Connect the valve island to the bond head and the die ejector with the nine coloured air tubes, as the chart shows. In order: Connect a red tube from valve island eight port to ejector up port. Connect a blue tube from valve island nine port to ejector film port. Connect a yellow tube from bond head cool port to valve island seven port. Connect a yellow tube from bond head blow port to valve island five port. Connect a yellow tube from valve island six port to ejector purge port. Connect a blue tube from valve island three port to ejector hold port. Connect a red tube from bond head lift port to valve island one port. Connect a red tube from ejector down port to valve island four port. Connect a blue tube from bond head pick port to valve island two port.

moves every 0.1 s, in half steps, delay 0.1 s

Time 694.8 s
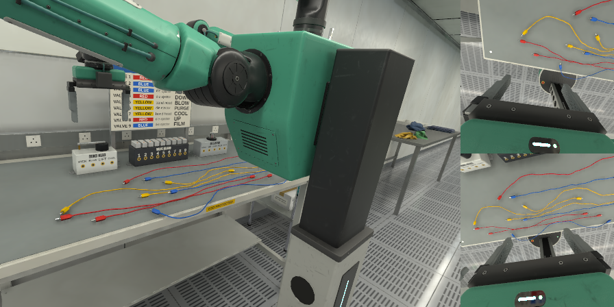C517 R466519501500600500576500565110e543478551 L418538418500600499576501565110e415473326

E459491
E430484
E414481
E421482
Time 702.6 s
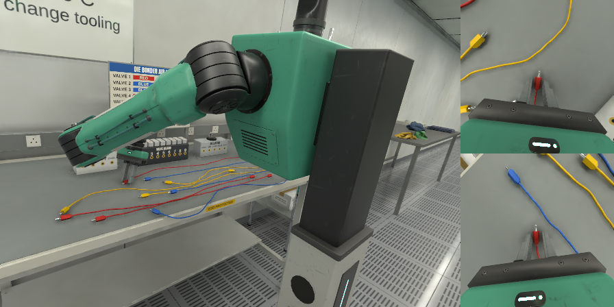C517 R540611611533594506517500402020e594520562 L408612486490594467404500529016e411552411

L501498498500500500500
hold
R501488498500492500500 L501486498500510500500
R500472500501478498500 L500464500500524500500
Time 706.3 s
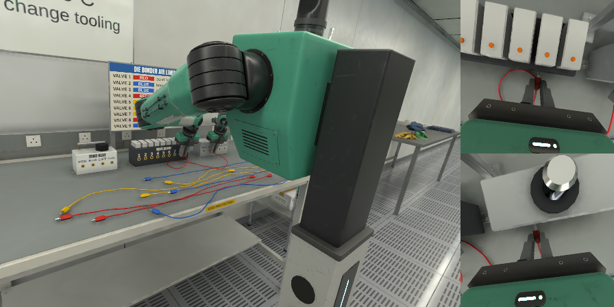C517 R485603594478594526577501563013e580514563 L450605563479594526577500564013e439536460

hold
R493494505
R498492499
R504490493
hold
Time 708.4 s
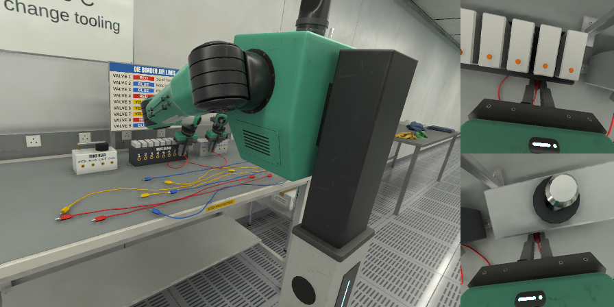C517 R483603597478594526577500563013e577515562 L449605566479595524577500564013e443535463

R504496493 L503496490
L502496491
R502494494
hold
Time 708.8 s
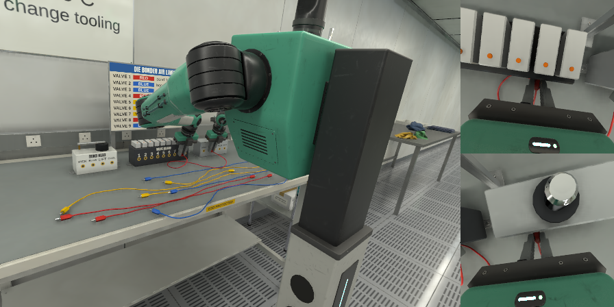C517 R483603597477594527577501563013e579514563 L449605566479594526577500564013e439535461

R502494494503500500510 L501496493500500500510
R502494494503500500509 L502496491500500500509
R502494494500500500500
hold
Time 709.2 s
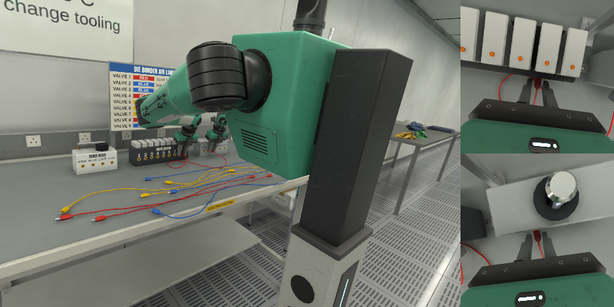C517 R483602596477593528577500564022e579514563 L449605565478594526577500564022e439535461

R501496498500502500500 L501496498498498499500
R512474492500512500500 L506476490498490499500
R529450488500522500500 L509454474500478500500
R568448500500536500500 L498452443502464501500
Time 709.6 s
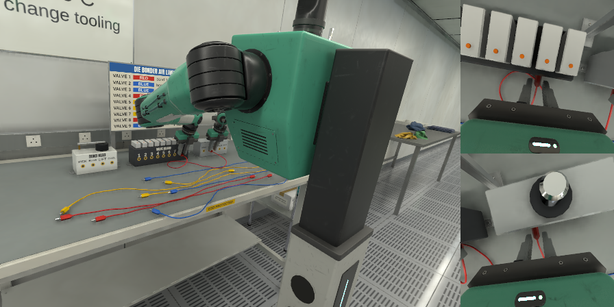C517 R486597595479593529582500557022e582511563 L450600563477594524572500570022e438533460

R605462519500550500500e570474502 L482462416500452500500
R623480534500556500500 L470478400500446500500
R625492541498556499500 L462492397500444500500
R627502546498554499500 L456502394500444500500e450518444
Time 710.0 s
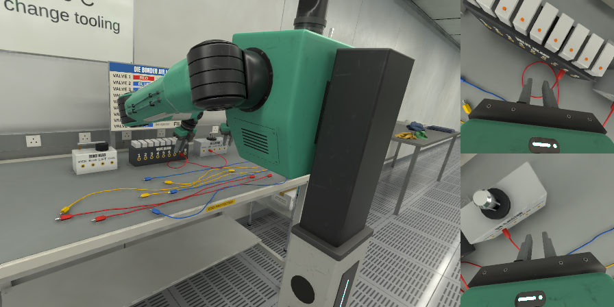C517 R511592602492594534598501521022e599507563 L444595543469594514540500591022e426534450

R627502546501554498500 L456504394500444500500e453516444
R627502543501556498500 L458506393498444499500e459518441
R627502543500556500500 L459506394498444499500e464522438
R627506543498556499500 L458510393500444500500e467524434
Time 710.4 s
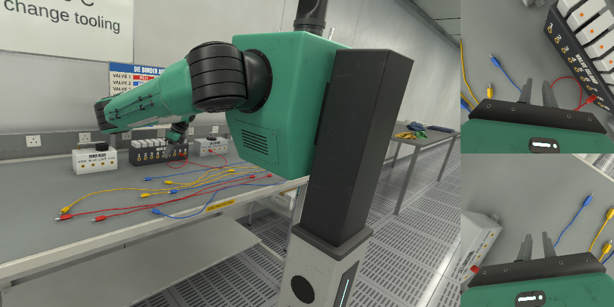C517 R538594612506594534598501479022e614507560 L435596521466594501500499600022e416538436

R625508541498554499500 L459514397500444500500e471524436
R616512539500554500500 L464518406498444499500e479524442
R608518534501556498500 L471520420498444499500
R578526522501554498500 L480526443499446502500
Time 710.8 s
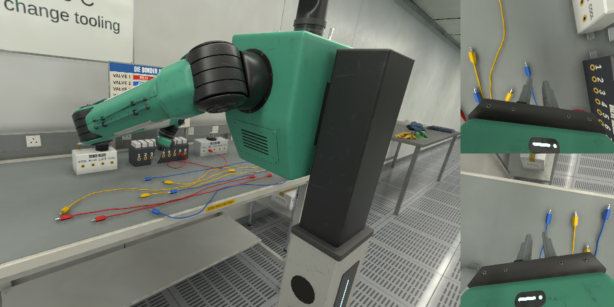C517 R564597621520594528581500441022e623508557 L428599502469594487459499591022e410543422

R546528511500548500500 L489530467499452502500
R520518504500530500500 L496520483500470500500
R506504500
hold
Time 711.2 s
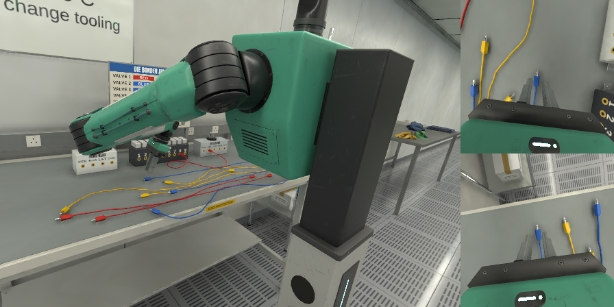C517 R570602623526594522565500424022e622510557 L426604498473594479439500579022e412547420

hold
hold
R498498499
R498508499 L498508499500498500500
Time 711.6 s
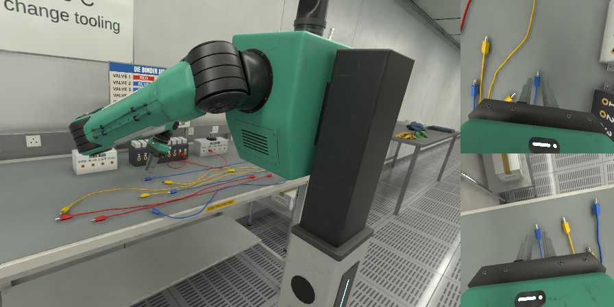C517 R570601623526594522565500424022e622510557 L426603497473594480439500579022e412547420

R500524494e481506507 L498522499500494500500
R500532494 L498532499500492500500
R500528497 L500530497500492500500
R501524496 L501524498500494500500
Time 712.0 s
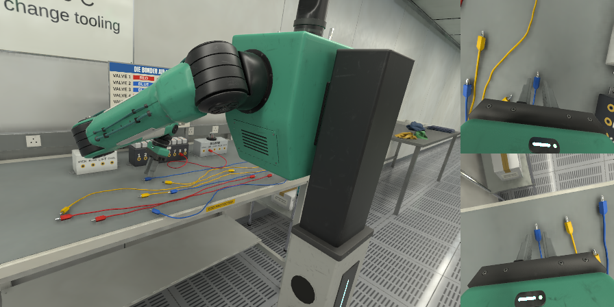C517 R570607623526594522565500424022e620511558 L426609498473594478436500577022e413549421

R501518496 L501518498
R500510497 L500510497e502498504
L500504497
hold
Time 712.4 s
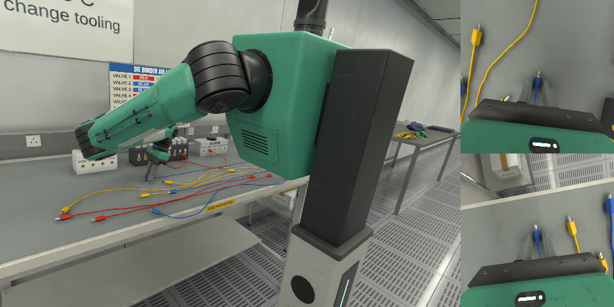C517 R570611623526594522565500424022e618513558 L426612498474594477434500575022e414551421

hold
hold
R500498497500502500478 L500498497500500500478
hold
hold
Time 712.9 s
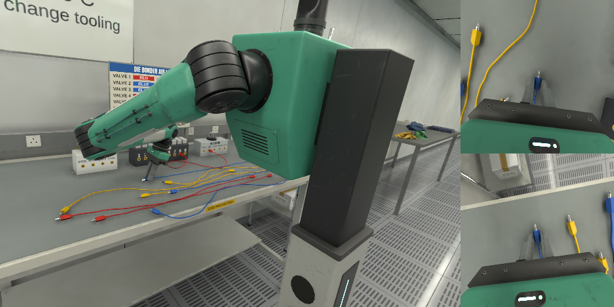C517 R570611623526594522564500423013e618513558 L426612498474594477434500575013e414551421

hold
R497484497500490500500 L501482498500510500500
R494458498500474500500 L500456503500526500500
R474436491500460500500 L510436522500540500500
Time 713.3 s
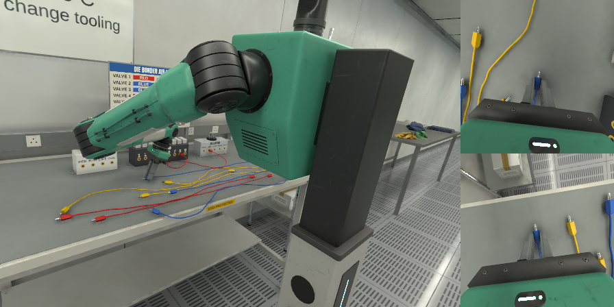C517 R570607623524594524571500430013e621511558 L426608498472594480441500581013e413548421

R442430479500450500500 L528428553500550500500
R411444471500444500500 L546440582500556500500e517458572
R395464468500444500500 L553462601500556500500e531462584
R387480463500444500500 L557482609500556500500e543472585
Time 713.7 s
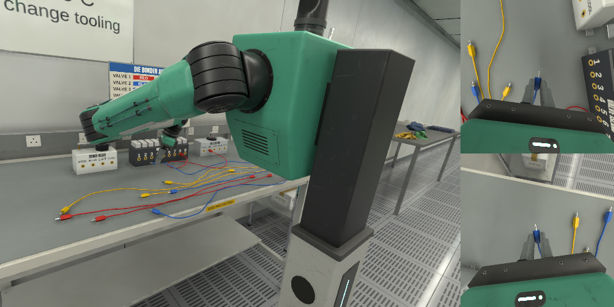C517 R556596618514594531591500458013e622507558 L433597512467594490472500596013e413542429

R385490459500442500500 L559494609500558500500e553482580
R385494456500442500500 L559500606502558501500e557482575
R385496456502444501500 L561502607503558500500e561482573
R385500459502444501500 L559504609503558500500e568484574
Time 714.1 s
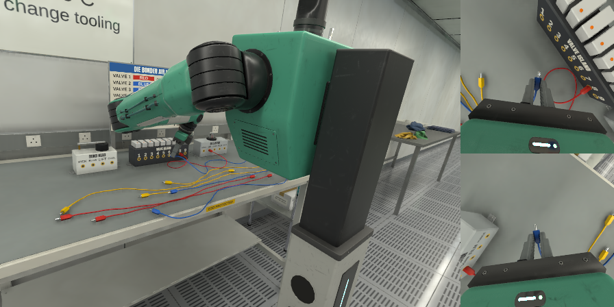C517 R528595609498594535600500505013e609507561 L448596539466594506520501598013e427536451

R386506461500442500500 L558508610503558500500e575486572
R398512468499442502500 L548514601502558501500
R416518478499444502500 L536520584502558501500
R440524490500450500500 L519526558503552500500
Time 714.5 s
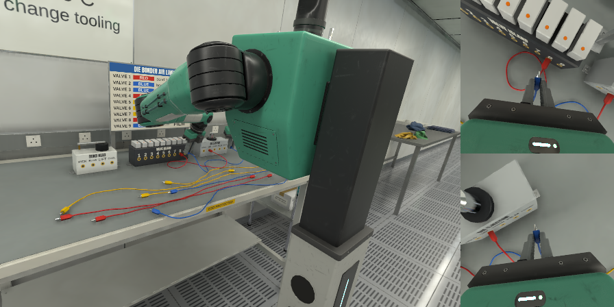C517 R508597603485594531591500542013e599508563 L457599559470594518555501583013e439533461

R466528500500458500500 L501532533503542500500
R486522504502472501500 L491528513501528498500
R496508502502488501500 L493512502
L497500497
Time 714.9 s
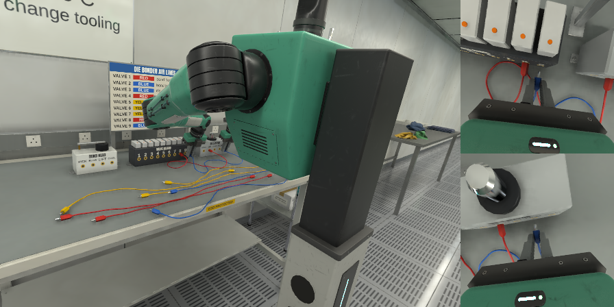C517 R501603604477594527576500565013e594512563 L458605566477594527576500565013e444536463

hold
hold
R500498497
R498498499 L500498497
R493500505 L495498503500502500500
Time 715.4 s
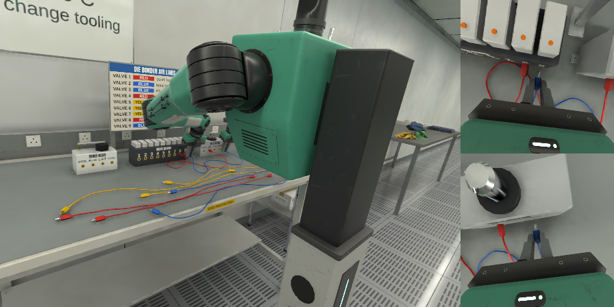C517 R501603604477594527576500565013e594512563 L458605566477594527576500565013e444536463

R488500511 L489498509
R485500514 L488496511
R490498512 L491496511
R493496505 L495496506
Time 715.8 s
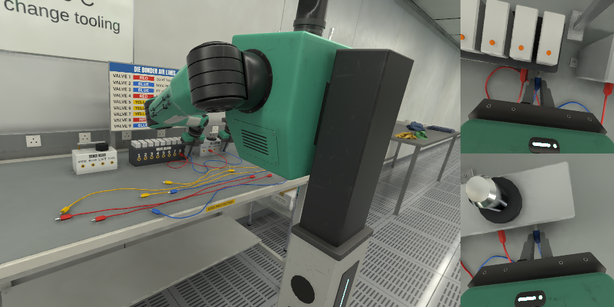C517 R499603607477594527576500565013e591513563 L456605569478594526576500565013e446535465

R496498502 L497498500
hold
hold
R492498506 L489498507
R485498514 L483498514
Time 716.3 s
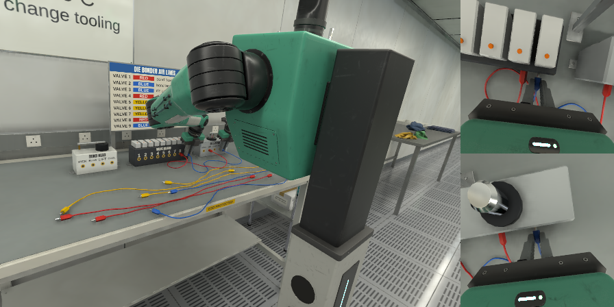C517 R498603607477594527576500564013e590513563 L456605569478594526576500565013e446535465

R484498515 L481496516502500501500
R484498515 L481498516
R487498512
L487498512
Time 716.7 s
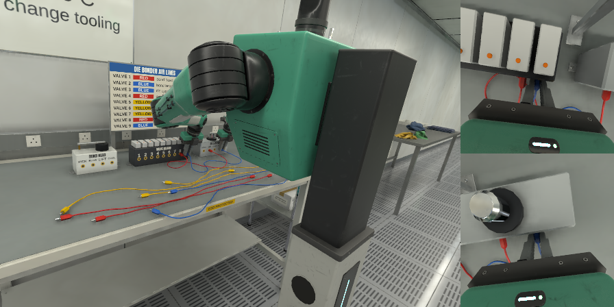C517 R497603609478594526576500565013e587514563 L454605571478594525576500564013e450535467

hold
hold
R496500502 L496498502
R502500494e513492500 L502498494
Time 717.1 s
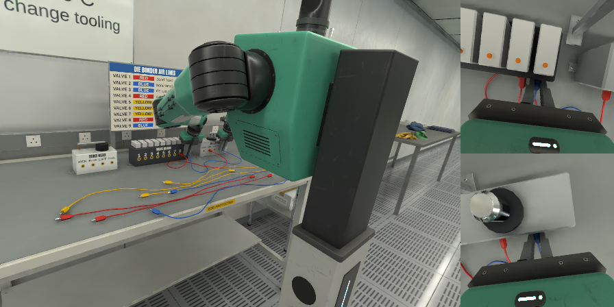C517 R497603609478594526576500565013e587514563 L454605571478594525576500565013e450535467

R504498493e507492501 L503498490
L502498491
hold
hold
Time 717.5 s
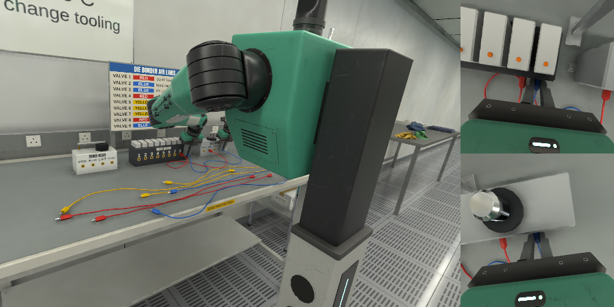C517 R497603609477594527576500565013e588513564 L454605571477594527576500564013e447535466

R502498494500500500510 L501498493500500500510
R502498494500500500509 L502498491498500499509
hold
L501496496
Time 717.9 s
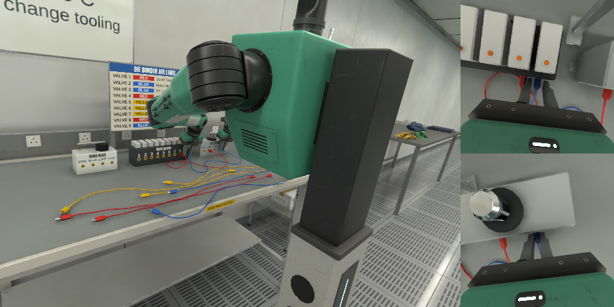C517 R497603609477593527576500564013e589513563 L455606570478594527577500564022e447535465

hold
hold
hold
hold
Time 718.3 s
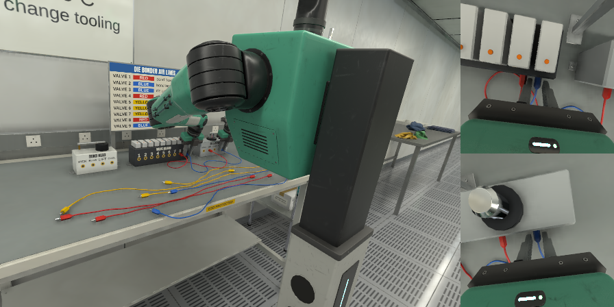C517 R497603608477594527576500565022e589513563 L455605570478594527577500564022e447535465

R505484494500504500500 L504486493502498501500
R515462486500512500500 L509466484502492501500e486482501
R541448485500526500500 L510454458500484500500
R581454488500542500500 L506456426498474499500
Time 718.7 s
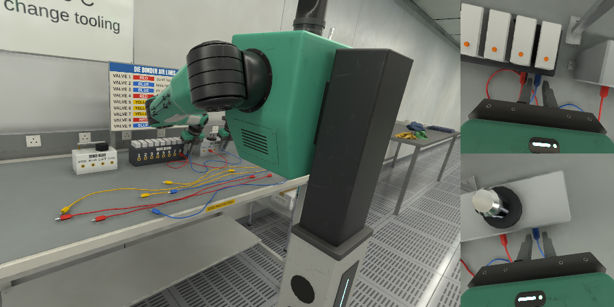C517 R499600607478594528579500561022e591511563 L456602569476593527575500566022e445533465

R613470494500552500500 L498468398498468499500
R625484502500552500500 L493482386500466500500
R628496504498552499500 L487496380500466500500
R628502507498552499500 L485502379498466499500e443516438
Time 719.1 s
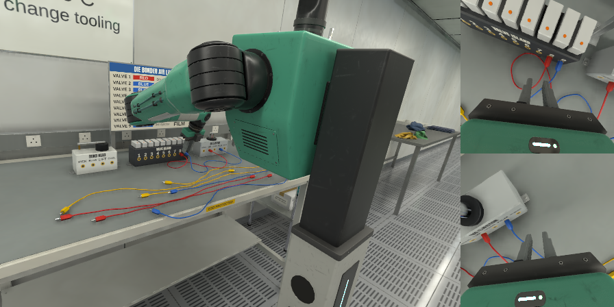C517 R521593607489594533595501531022e609506562 L456595550471593521559500581022e430533455

R628504507501554498500 L485506379498466499500e447516436
R630504506501554498500e565494477 L485506379498466499500e454520434
R628504504498552499500 L485508379498466499500e459524431
R625504505500552500500 L485510379498466499500e463524429
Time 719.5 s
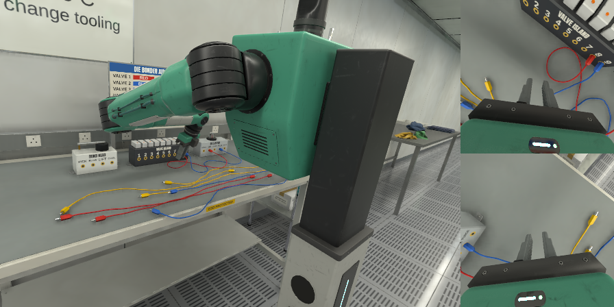C517 R552594609504594534599500486022e629505555 L452596522467594513534499594022e416538436

R622510505500552500500 L484516386498464499500e469526431
R614516503500552500500 L486520396498464499500e477526438
R591522502501552498500 L491524418498466499500
R559530498500550497500 L493530447500468500500
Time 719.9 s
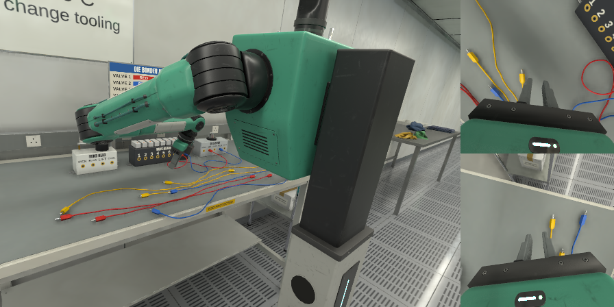C517 R577598610517594530586501449022e640506549 L449599499466594504509499600022e410543422

R530524499500538500500 L496528470500476500500
R511512499500518500500 L496514486497488500500
hold
L500496497500500500500
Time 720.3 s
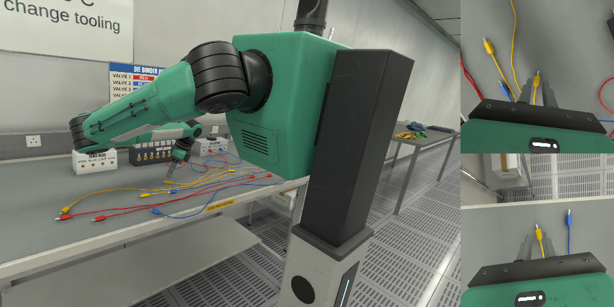C517 R583602610523594525572500431022e639507550 L448603494466594498495500600022e411547420

hold
hold
R498520496500494500500 L501522498
R500540494500490500500 L501542498
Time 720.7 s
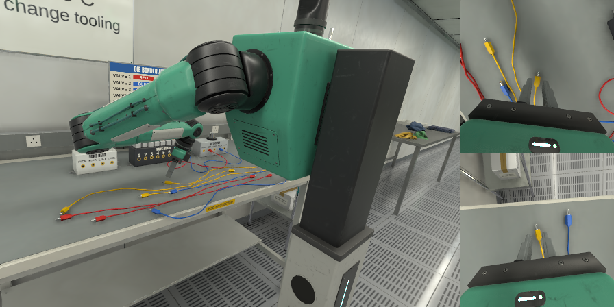C517 R583602610523594525573500432022e638507550 L448603494466594498495500600022e411547420

R501540496500492500500 L500542497
R500526497500496500500 L500530497
R501514496 L500514497
hold
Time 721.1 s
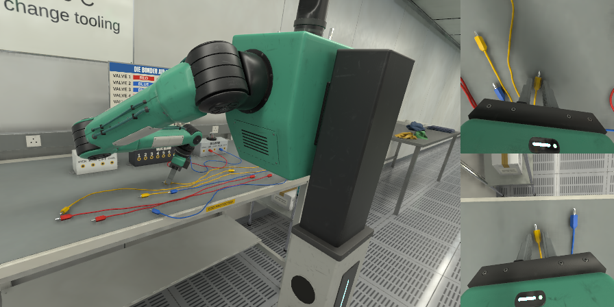C517 R583611610522594526576500435022e636509551 L448612494466594498495500600022e413550419

hold
hold
R498496499500500500478 L500500497500500500478
hold
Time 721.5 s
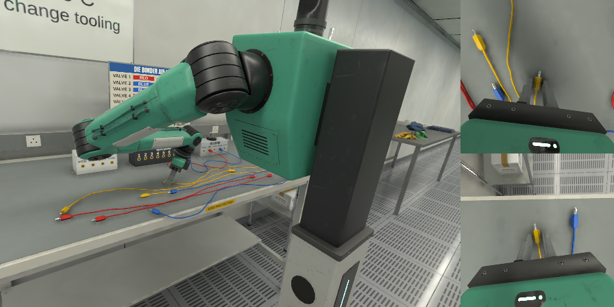C517 R584611610522594526576500435014e636509551 L448612494466594498495500600014e413550419

hold
hold
R497482497502494501500 L501492498500502500500
R494454498502486501500 L501480498500506500500e493486505
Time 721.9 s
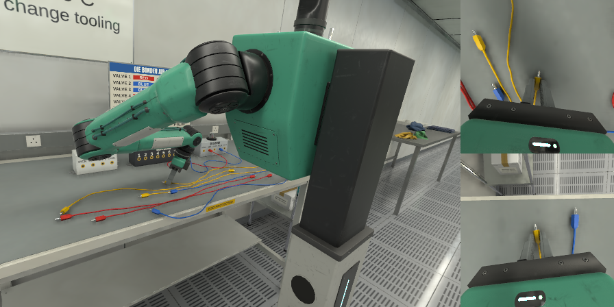C517 R583610610522594526577500436013e636509551 L448612493466594498495501600013e413550419

R474432491500480500500 L498466499503510500500e487476502
R439426479500474500500 L496454499502516501500
R404440470501470498500 L487450500500520500500
R384466466501470498500e443490533 L477444502498520499500
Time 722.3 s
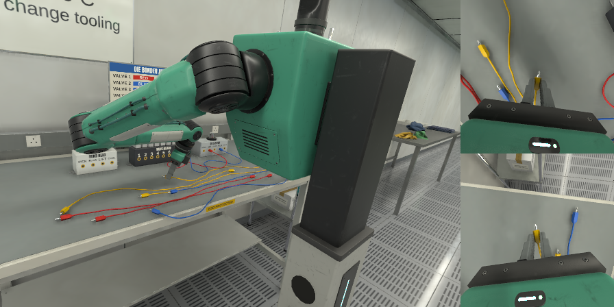C517 R571596606516594530588501452013e637506550 L447603494465594503507500600013e409545419

R374488463498470499500 L461450503498520499500
R374494463500470500500 L445464506500520500500
R376498457499470502500 L437480506502520501500
R377498453499470502500 L434492504500520500500e478470468
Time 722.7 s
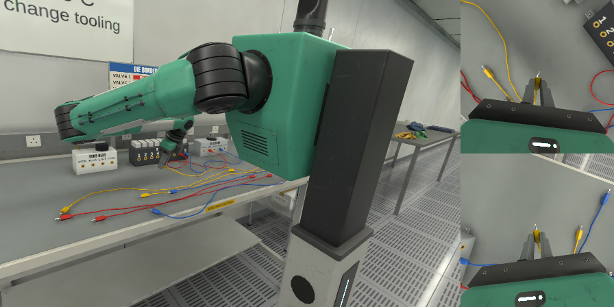C517 R547595600510594533595500470013e625505556 L438595495466594507520500598013e405539415

R379498451500470500500 L431498504500520500500
R377498450502470501500 L429500505502520501500
R378498448502470501500 L430502508502522501500
R380496447500470500500e402506513 L430500508500522500500
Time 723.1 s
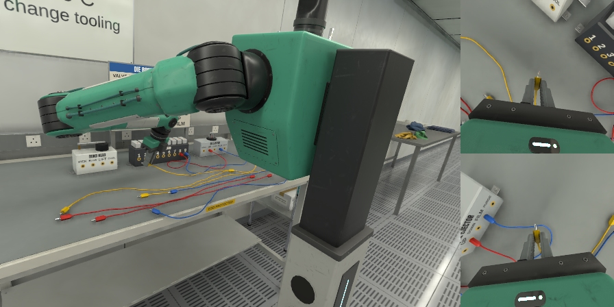C517 R521595590503594534600500493013e607507562 L423596497467594512535500594013e401534408

R381496445500470500500e400500509 L431498507500520500500
R382498444500470503500 L433500508503520500500
R383498439499470502500 L433502508503520500500
R385496438500470500500 L433500508502520501500e493482489
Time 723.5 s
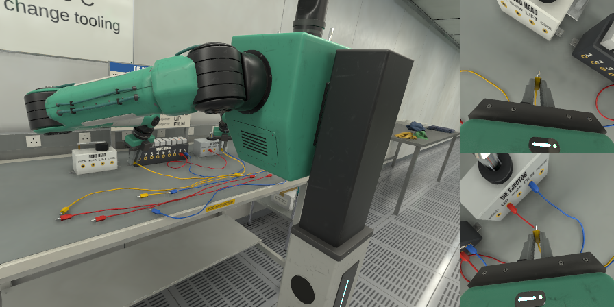C517 R495595578495594534599500515013e586508564 L408596499470594517549500587013e398531402

R385498438500470500500 L436502511500520500500
R386498436502470501500 L440504512500522500500
R386500436500468503500 L450510512502522501500
R387502438500468503500 L464516514502520501500
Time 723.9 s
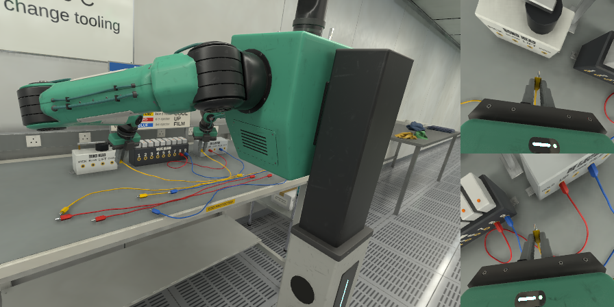C517 R469595565487594532593500537013e565510561 L394598502473594522563500578013e397528399

R397508446500470500500 L478522513500520500500
R415520461500470500500 L490522512500520500500
R439528482500474503500 L494520510500516503500
R467530501500478503500 L498516509500510503500
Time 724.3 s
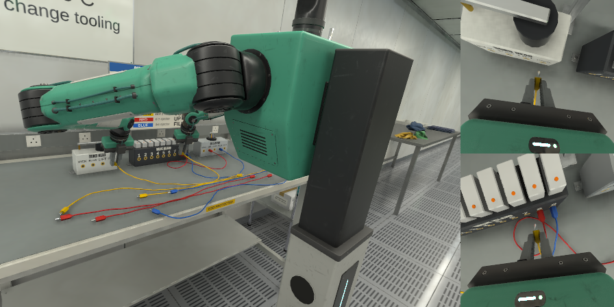C517 R447599555480594528581500559013e544515553 L389604505476594526574500567013e398530400

R489524509500486500500 L502510507
R500510506500494500500
hold
R503498500
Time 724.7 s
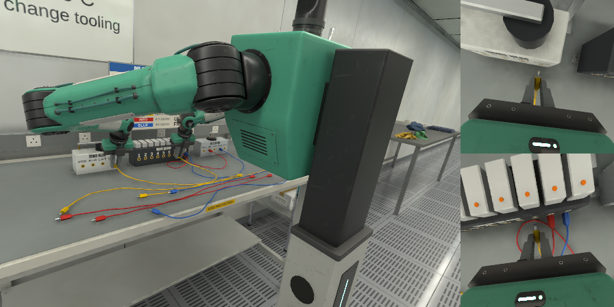C517 R445602556478594527577500564013e543517552 L389605506476594527575500566013e398530401

hold
R503498500
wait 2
R506498500 L504496501
hold
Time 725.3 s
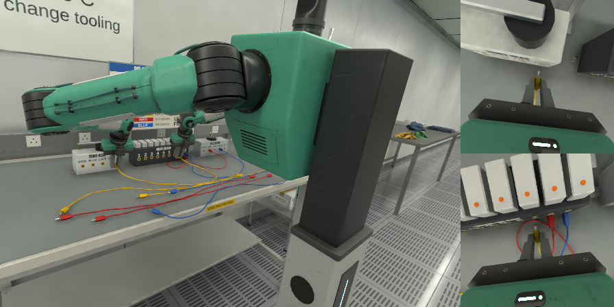C517 R445602556478594527577500564013e543517553 L389605506477594527575500566013e398530401

hold
hold
R500500506500498500500 L498498506500502500500
R497502513 L492498512500504500500
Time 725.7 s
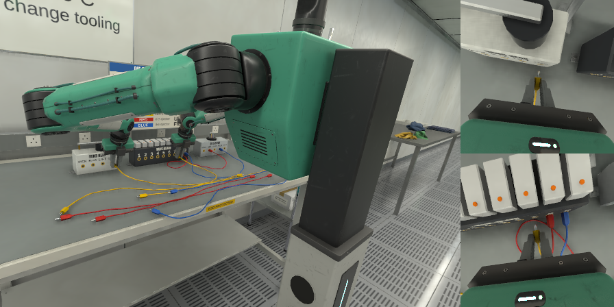C517 R445602557478594527576500564013e543517553 L389605507477594527576500565013e398530402

R495502515 L492496512
R495500512 L494496510
R493498508 L494496510
R495496506 L495496509
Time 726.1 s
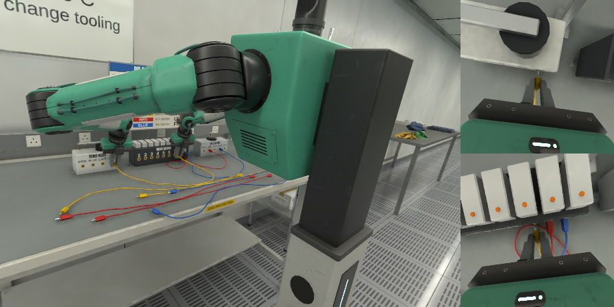C517 R444603559478594526576500565013e543518552 L387605509477594527577500564013e399530403

R498498506 L496498505
hold
hold
hold
R495498509 L493498508
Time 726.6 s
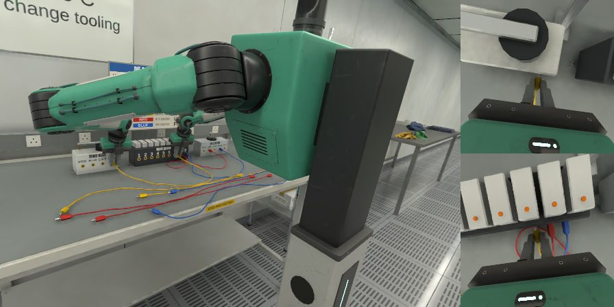C517 R443603560478594526576500565013e542518552 L386605510477594527577500564013e399531405

R490498518 L487496515e505496522
R487498521502500501500 L484496518e505496525
R487500521 L484496518e506498521
hold
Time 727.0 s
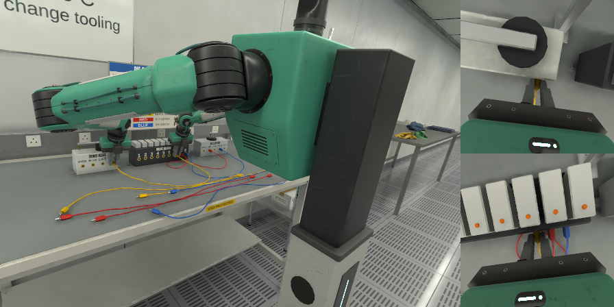C517 R441603562478594526576500565013e540519550 L385605512478594526577500564013e400530408

hold
hold
R499500504 L497498503
R507500498 L504498495
